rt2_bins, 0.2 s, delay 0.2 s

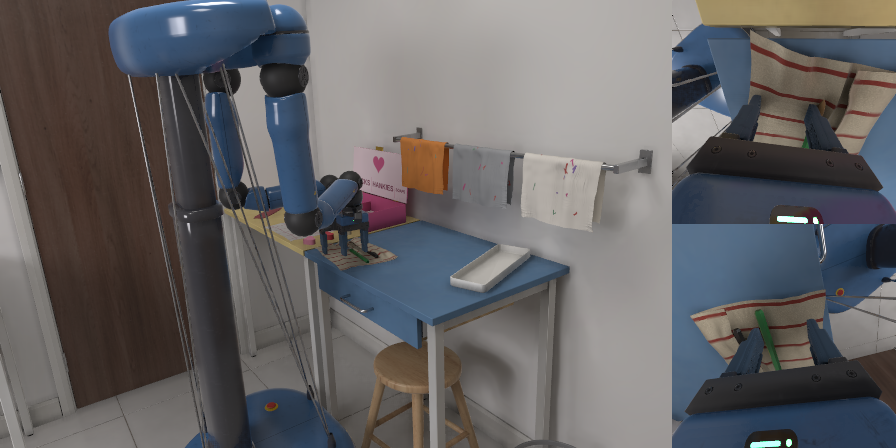R 369 -19 837, 0 0 -100, -99 17 0, 62. L 376 121 804, 0 0 -100, 98 -18 0, 62. Base. Camera -519 -1444 1431, 48 83 -29, 85 -52 -7

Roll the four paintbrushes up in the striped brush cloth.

0 128 128 128 128 128 128 87 128 128 128 128 128 128 70 128 128 128
